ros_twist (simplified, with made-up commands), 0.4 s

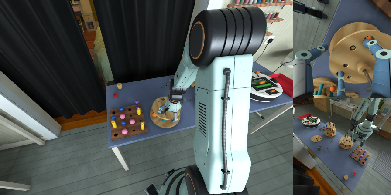R 335 -183 101, 2 -1 -100, 96 -28 2, 101, tips 0 -48 148, 57 28 147, -57 28 148. Base. Camera 41 170 745, 58 -34 -74, -51 -86 0

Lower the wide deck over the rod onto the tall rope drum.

twist: {linear: {x: 0.000, y: 0.000, z: 0.000}, angular: {x: 0.00, y: 0.00, z: 0.00}}
gripper: {position: 0.108}
thumb: {thumb_x: 0.000, thumb_y: -0.021, thumb_z: -0.003}
index: {index_x: 0.041, index_y: 0.012, index_z: -0.001}
middle: {middle_x: -0.039, middle_y: 0.013, middle_z: -0.001}
cmd_vel: {linear: {x: 0.000, y: 0.000}, angular: {z: 0.000}}
